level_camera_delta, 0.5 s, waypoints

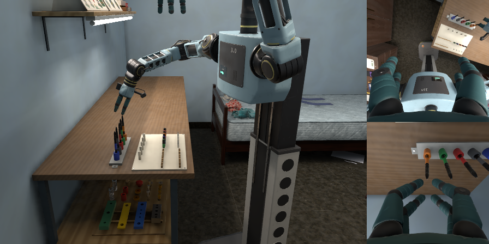R -306 447 1376, -40 92 0, 2 1 -100, 15, tips 18 -16 131, 19 16 131, -19 14 131, -19 -13 131. L -39 -6 1007, 0 100 0, -32 0 95, 112, tips 19 66 131, 19 -66 131, -19 -66 131, -19 66 131. Base. Camera 614, 0 35 94, 100 0 0

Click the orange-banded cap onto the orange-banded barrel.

R597504482511364483502t500498500i500501500m500503500r500497500 L500500500
